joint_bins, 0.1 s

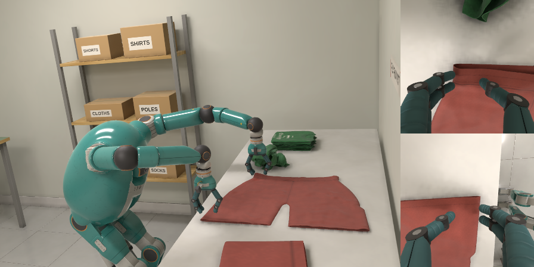R joints 124 70 -95 96 -77 78 51, 550 -218 45, 0 0 -100, -100 1 0, 43, tips 0 -31 146, 12 29 147, -12 29 147. L joints 120 50 -90 55 -76 84 30, 669 209 39, 0 0 -100, 100 -1 0, 44, tips 0 31 145, 12 -30 147, -12 -30 147. Torso joints 360. Base. Camera 1120 -1697 809, -34 90 -27, 94 33 -11

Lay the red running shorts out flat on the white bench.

127 127 127 128 127 126 128 88 128 128 128 128 128 128 128 128 128 126 128 128 129 127 126 129 88 128 128 128 128 128 128 128 128 128 128 128 128 128
